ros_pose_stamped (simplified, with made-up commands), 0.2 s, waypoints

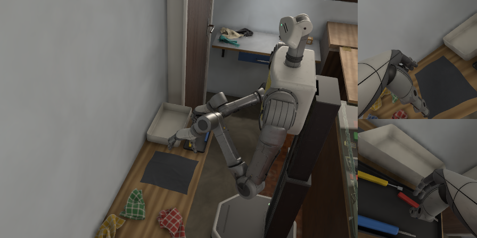R 471 -236 40, 0 0 -100, 99 -11 0, 31, tips 15 27 134, 25 74 135, 6 75 135, -11 75 131. L 458 164 226, 0 0 -100, -100 0 0, 104, tips 9 10 133, 25 -112 135, 6 -113 135, -11 -113 131. Base. Camera 178 1222 1371, 21 -72 -66, -96 -29 1
right_pose: {position: {x: 0.4712, y: -0.2356, z: 0.0403}, orientation: {x: -0.744, y: -0.668, z: 0.000, w: 0.002}}
right_gripper: {position: 0.0312}
right_thumb: {thumb_x: 0.0147, thumb_y: 0.0272, thumb_z: 0.1339}
right_index: {index_x: 0.0247, index_y: 0.0745, index_z: 0.1350}
right_middle: {middle_x: 0.0061, middle_y: 0.0748, middle_z: 0.1354}
right_ring: {ring_x: -0.0112, ring_y: 0.0751, ring_z: 0.1311}
left_pose: {position: {x: 0.4585, y: 0.1641, z: 0.2260}, orientation: {x: 0.707, y: -0.707, z: -0.001, w: 0.000}}
left_gripper: {position: 0.1037}
left_thumb: {thumb_x: 0.0088, thumb_y: 0.0099, thumb_z: 0.1331}
left_index: {index_x: 0.0249, index_y: -0.1124, index_z: 0.1349}
left_middle: {middle_x: 0.0065, middle_y: -0.1126, middle_z: 0.1353}
left_ring: {ring_x: -0.0114, ring_y: -0.1133, ring_z: 0.1313}
base: {forward: 0.0000, left: 0.0000, turn_left: 0.000}

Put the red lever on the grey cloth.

right_pose: {position: {x: 0.4742, y: -0.2427, z: 0.0393}, orientation: {x: -0.748, y: -0.664, z: -0.002, w: 0.000}}
right_thumb: {thumb_x: 0.0147, thumb_y: 0.0277, thumb_z: 0.1341}
right_index: {index_x: 0.0255, index_y: 0.0739, index_z: 0.1355}
right_middle: {middle_x: 0.0061, middle_y: 0.0749, middle_z: 0.1354}
right_ring: {ring_x: -0.0112, ring_y: 0.0750, ring_z: 0.1309}
left_pose: {position: {x: 0.4583, y: 0.1643, z: 0.2260}, orientation: {x: 0.707, y: -0.707, z: -0.001, w: 0.000}}
